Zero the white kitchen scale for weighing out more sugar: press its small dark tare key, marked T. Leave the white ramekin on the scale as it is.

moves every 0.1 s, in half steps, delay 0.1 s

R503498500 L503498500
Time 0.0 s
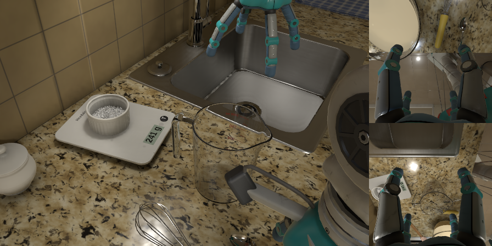C541 R530570381501600500520500402126t500427623i572500623m500572623r428500623e586528426 L531581284500600499480501598126t500573623i573500623m500427623r427500623e561538219

Rt500506503i497500501m500497501r503500501
Rt500526508i483500506m500483506r517500506
Rt500553507i465500509m500465509r535500509 L500496500
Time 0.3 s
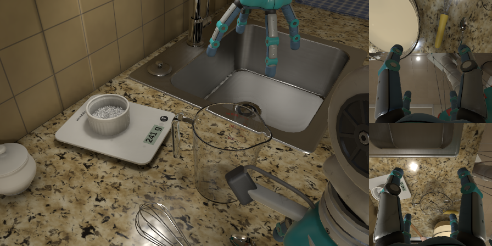C541 R530570381501600500520500402126t500429624i572500623m500572623r428500623e586528426 L531581284500600499480501598126t500573623i573500623m500427623r427500623e561538219

Rt500572494i455500506m500455506r545500506
Rt500569480i460500502m500460502r540500502
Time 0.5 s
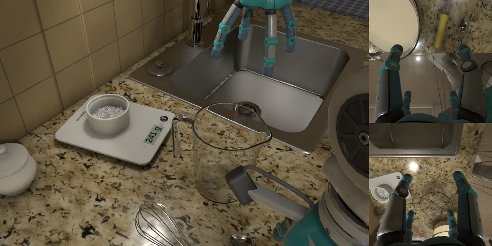C541 R531570381501600500520500402091t500454631i558500629m500558629r442500629e586528426 L531581284500600499480501598126t500573623i573500623m500427623r427500623e561538219

hold
Ri493500499m500493499r507500499
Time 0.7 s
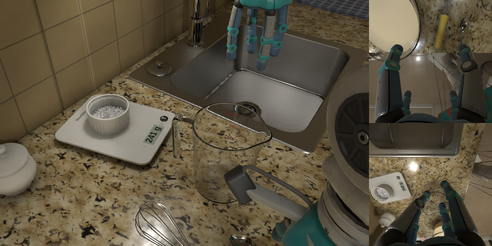C541 R531570381501600500520500402014t500503624i531500632m500531632r469500632e586528426 L531581284500600499480501598126t500573623i573500623m500427623r427500623e561538219

Rt500504497i498500499m500497499r502500499
Rt500500499i495500493m500492493r505500493
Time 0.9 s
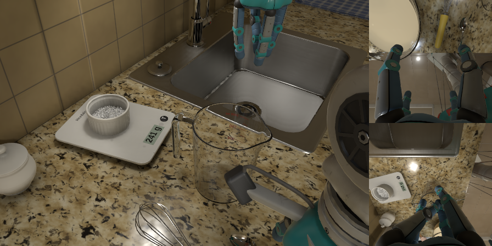C541 R531570381501600500520500402000t500518615i521500631m500524632r479500631e586528426 L531581284500600499480501598126t500573623i573500623m500427623r427500623e561538219

Rt500490506i494500479m500488478r506500479
Rt500486507i499500465m500495465r501500465
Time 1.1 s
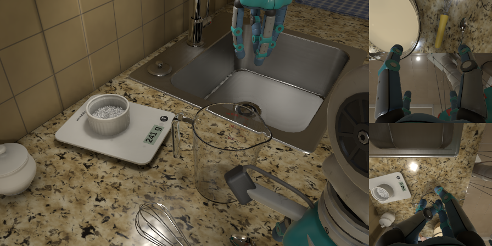C541 R531570381501600500520500402000t500518615i521500631m500524631r479500631e586528426 L531581284500600499480501598126t500573623i573500623m500427623r427500623e561538219

Rt500484508i505500471m500497467r495500471
Rt500488506i507500481m500496476r493500481
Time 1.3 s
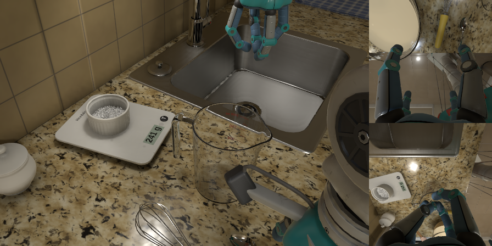C541 R531570381501600500520500402000t500515616i512500610m500523618r488500610e586528426 L531581284500600499480501598126t500573623i573500623m500427623r427500623e561538219

Rt500495502m500502489
Rt500496501m500502495
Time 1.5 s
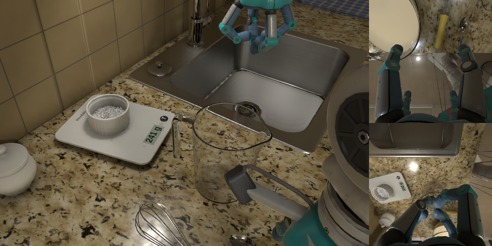C541 R531570381501600500520500402000t500505621i516500596m500517598r484500596e586528426 L531581284500600499480501598126t500573623i573500623m500427623r427500623e561538219

hold
R491508505t500498501
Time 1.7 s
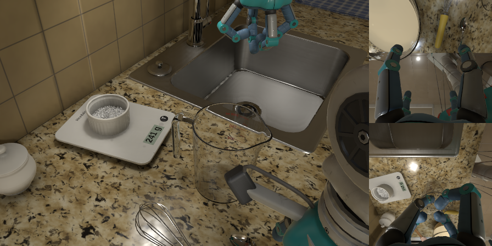C541 R531570381501600500520500402003t500502622i519500592m500519592r481500592e586528426 L531581284500600499480501598126t500573623i573500623m500427623r427500623e561538219

R475524511
R454540520
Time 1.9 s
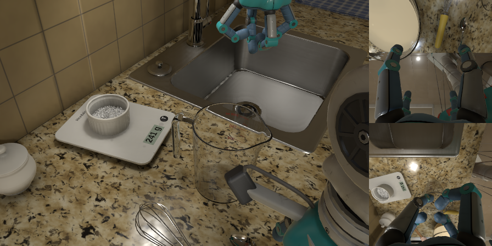C541 R530570381501600500520500402005t500500623i519500591m500519591r481500591e585529426 L531581284500600499480501598126t500573623i573500623m500427623r427500623e561538219

R436552528
R427558533
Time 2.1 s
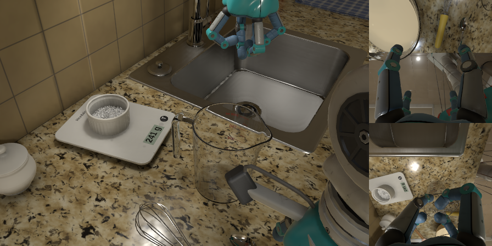C541 R525575383501600500520500402006t500500623i519500591m500519591r481500591e583530426 L531581284500600499480501598126t500573623i573500623m500427623r427500623e561538219

R423558534
R423556534
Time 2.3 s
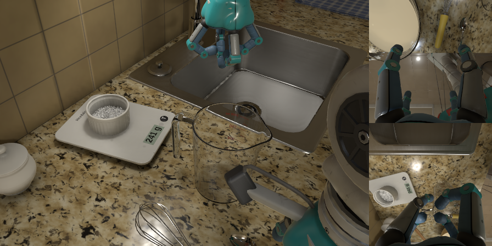C541 R517582387501600500520500402006t500500623i519500591m500519591r481500591e578534424 L531581284500600499480501598126t500573623i573500623m500427623r427500623e561538219

R425558533
R429562532500502503500
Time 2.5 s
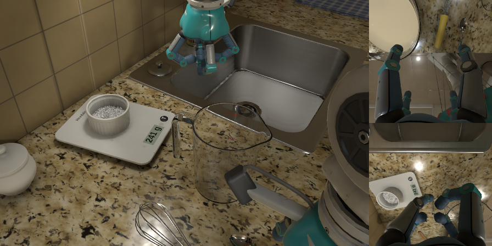C541 R508588391501600500520500402006t500500623i519500591m500519591r481500591e573537422 L531581284500600499480501598126t500573623i573500623m500427623r427500623e561538219

R433568531
R446570524
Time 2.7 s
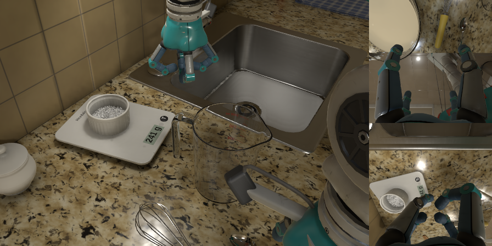C541 R500595394501600500520499402006t500500623i519500591m500519591r481500591e567542420 L531581284500600499480501598126t500573623i573500623m500427623r427500623e561538219

R464566517
R480556510
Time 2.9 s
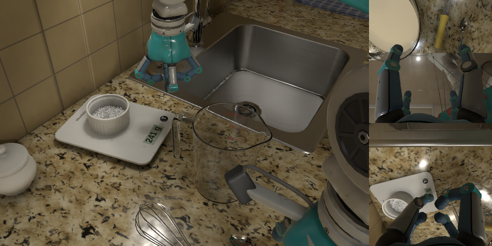C541 R493604397501600499520499402006t500500623i519500591m500519591r481500591e563546417 L531581284500600499480501598126t500573623i573500623m500427623r427500623e561538219

R491542505e490514492
R499524501
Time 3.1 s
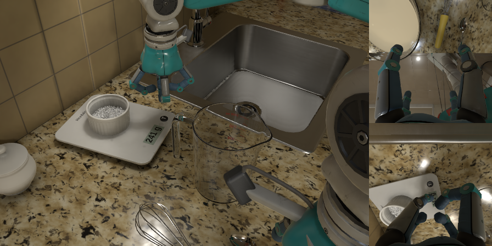C541 R490610398501600500520500402006t500500623i519500591m500519591r481500591e560550416 L531581284500600499480501598126t500573623i573500623m500427623r427500623e561538219

hold
hold
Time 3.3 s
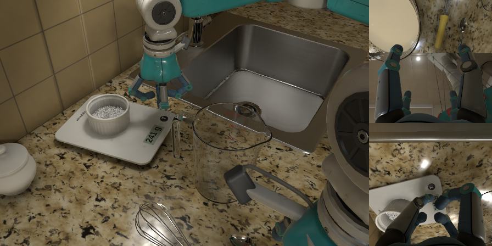C541 R490614398500600500520500402006t500500623i519500591m500519591r481500591e560550415 L531581284500600499480501598126t500573623i573500623m500427623r427500623e561538219

R503496500
hold
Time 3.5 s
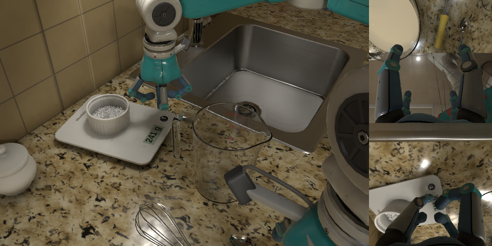C541 R490614398500600500520500402006t500500623i519500591m500519591r481500591e560551415 L531581284500600499480501598126t500573623i573500623m500427623r427500623e561538219

hold
hold
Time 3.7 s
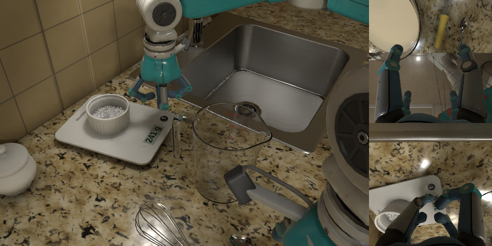C541 R490614398500600500520500402006t500500623i519500591m500519591r481500591e560550415 L531581284500600499480501598126t500573623i573500623m500427623r427500623e561538219

R503494500
hold
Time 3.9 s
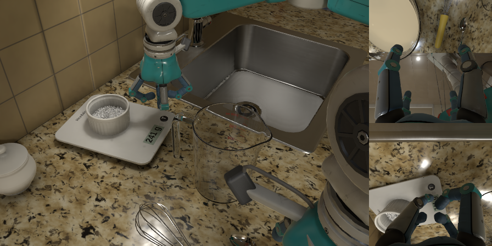C541 R490614398500600500520500402006t500500623i519500591m500519591r481500591e560550415 L531581284500600499480501598126t500573623i573500623m500427623r427500623e561538219

hold
R503496500
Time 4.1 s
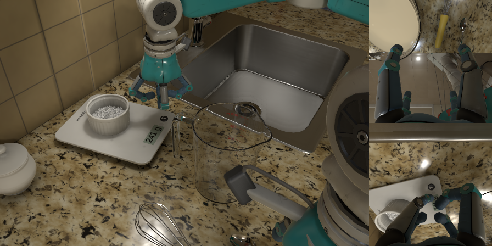C541 R490614398500600500520500402006t500500623i519500591m500519591r481500591e560550415 L531581284500600499480501598126t500573623i573500623m500427623r427500623e561538219

hold
hold
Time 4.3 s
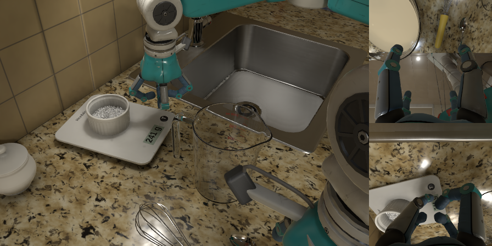C541 R490613398500600500520500402006t500500623i519500591m500519591r481500591e560550415 L531581284500600499480501598126t500573623i573500623m500427623r427500623e561538219

R503500503
R505504506
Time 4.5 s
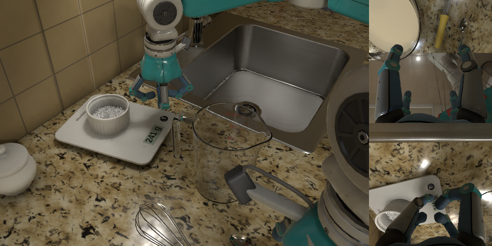C541 R490613398500600500520500402006t500500623i519500591m500519591r481500591e560550416 L531581284500600499480501598126t500573623i573500623m500427623r427500623e561538219

R507506505
R507506505
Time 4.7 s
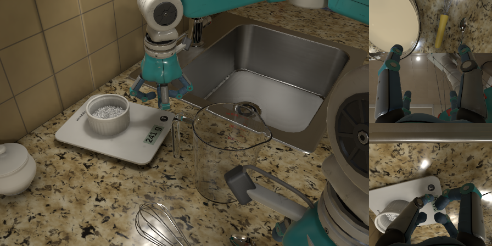C541 R490614398500600500520500402006t500500623i519500591m500519591r481500591e561550416 L531581284500600499480501598126t500573623i573500623m500427623r427500623e561538219

R507504505
R504506504
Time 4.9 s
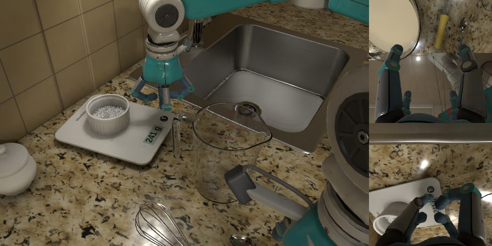C541 R491615399500600500520500402006t500500623i519500591m500519591r481500591e561551416 L531581284500600499480501598126t500573623i573500623m500427623r427500623e561538219

R503506503
R504508502
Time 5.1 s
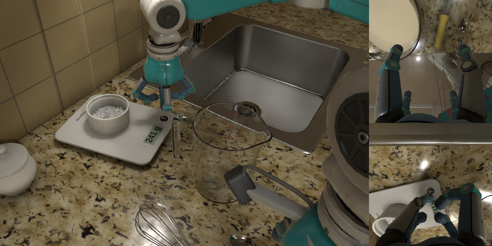C541 R492616399500600500520500402006t500500623i519500591m500519591r481500591e561551416 L531581284500600499480501598126t500573623i573500623m500427623r427500623e561538219

R504508502
R503506500
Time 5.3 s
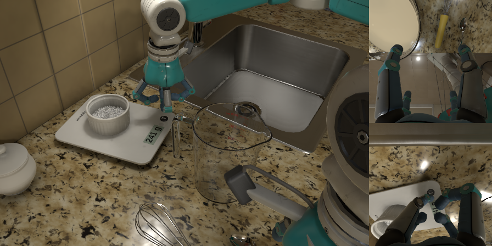C541 R492617400500600500520500402006t500500623i519500591m500519591r481500591e561551417 L531581284500600499480501598126t500573623i573500623m500427623r427500623e561538219

R501506501
R501508501
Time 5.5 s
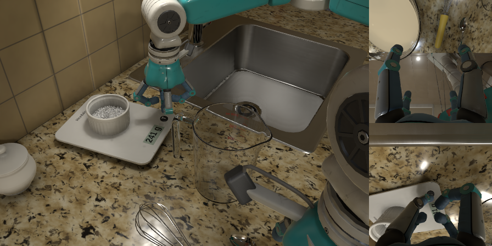C541 R492618400500600500520500402006t500500623i519500591m500519591r481500591e562552417 L531581284500600499480501598126t500573623i573500623m500427623r427500623e561538219

R503508500
R503506500
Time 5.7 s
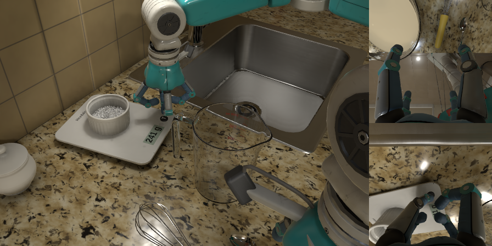C541 R492619400500600500520500402006t500500623i519500591m500519591r481500591e561552417 L531581284500600499480501598126t500573623i573500623m500427623r427500623e561538219

R501506499
R500506500
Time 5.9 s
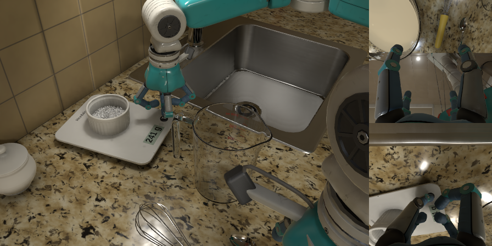C541 R492620400500600500520500402006t500500623i519500591m500519591r481500591e561553417 L531581284500600499480501598126t500573623i573500623m500427623r427500623e561538219

R501504501
R503506500
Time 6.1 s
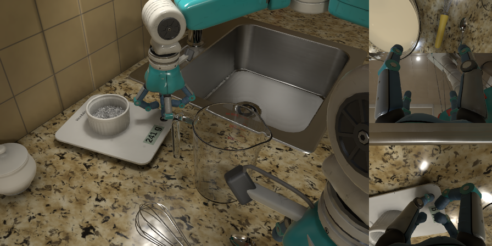C541 R492621400500600500520500402006t500500623i519500591m500519591r481500591e561553416 L531581284500600499480501598126t500573623i573500623m500427623r427500623e561538219

R503508500
R503498500
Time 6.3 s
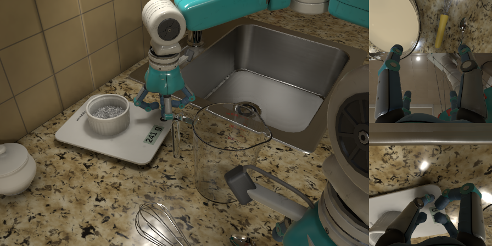C541 R492622400500600500520500402005t500501623i519500591m500519591r481500591e561553416 L531581284500600499480501598126t500573623i573500623m500427623r427500623e561538219

R501496499t500498501
hold
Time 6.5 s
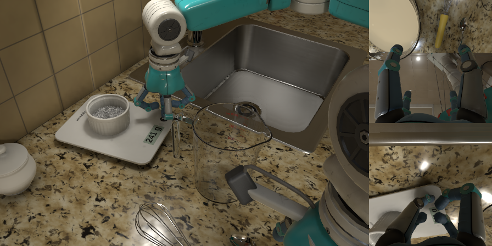C541 R492622400500600500520500402004t500501622i519500591m500519591r481500591e561553416 L531581284500600499480501598126t500573623i573500623m500427623r427500623e561538219

hold
Rt500498502
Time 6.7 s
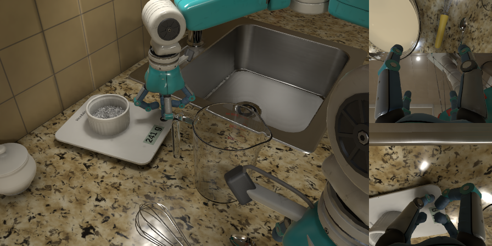C541 R492621400500600500520500402004t500501622i519500591m500519591r481500591e561553416 L531581284500600499480501598126t500573623i573500623m500427623r427500623e561538219

hold
Rt500497502
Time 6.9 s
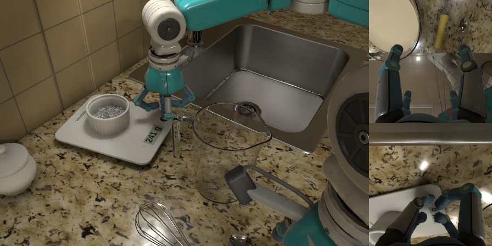C541 R492621400500600500520500402005t500501623i519500591m500519591r481500591e561553416 L531581284500600499480501598126t500573623i573500623m500427623r427500623e561538219

R503480500
R503454500t500497501
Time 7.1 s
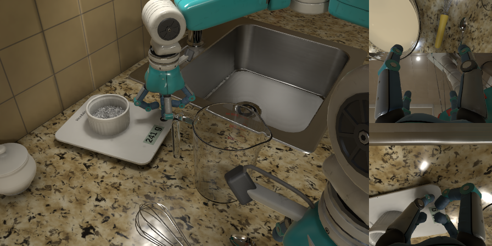C541 R492621400500600500520500402004t500501623i519500591m500519591r481500591e561553416 L531581284500600499480501598126t500573623i573500623m500427623r427500623e561538219

R504426499t500499500
R512404495t500501499
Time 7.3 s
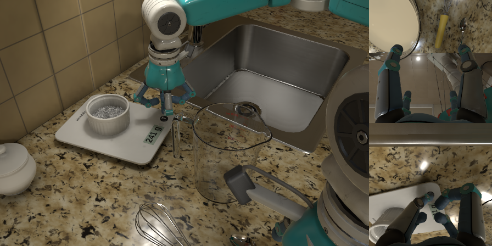C541 R492617400500600500520500402007t500499624i519500591m500519591r481500591e562551417 L531581284500600499480501598126t500573623i573500623m500427623r427500623e561538219

R523398490
R535400488
